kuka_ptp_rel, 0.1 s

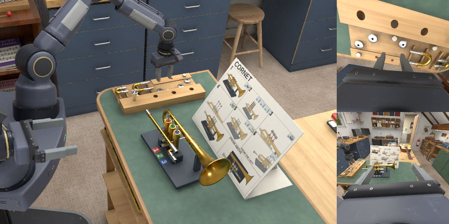R joints 39 -38 -15 137 65 72 59, 292 -262 399, 86 48 -15, 50 -86 13, 110. L joints 42 42 21 77 -38 59 -64, 492 470 65, 0 0 -100, -83 -56 0, 42. Torso joints 576. Base. Camera 542 -982 1130, -1 76 -65, 99 7 7

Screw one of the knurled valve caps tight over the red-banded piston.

R: PTP_REL {A1 0.00, A2 -0.04, A3 0.08, A4 0.01, A5 0.02, A6 -0.05, A7 0.05}
L: PTP_REL {A1 -1.23, A2 -0.78, A3 -0.99, A4 1.82, A5 0.50, A6 -0.94, A7 5.43}
L: GRIP(34.7)
